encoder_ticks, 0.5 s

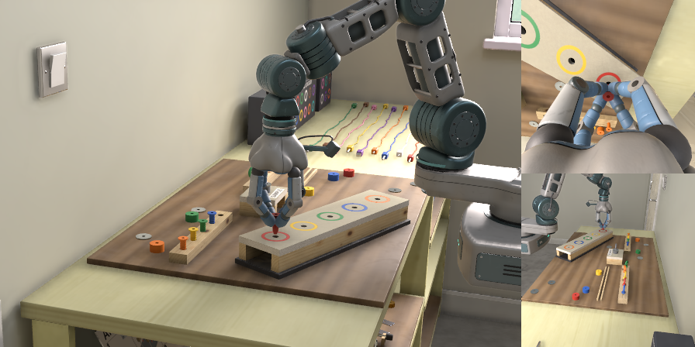R joints 6 -46 16 109 0 55 -15, 500 218 107, 0 0 -100, 57 82 0, 6, tips 0 -12 156, 12 0 156, 0 13 155, -12 0 156. Torso joints 568. Base. Camera 112 1625 614, 27 -92 -28, -96 -29 3
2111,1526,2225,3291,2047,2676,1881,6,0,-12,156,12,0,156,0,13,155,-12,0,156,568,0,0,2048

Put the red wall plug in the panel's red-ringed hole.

2113,1523,2248,3310,2047,2633,1881,0,0,-12,156,11,0,155,0,12,155,-11,0,155,568,0,0,2048
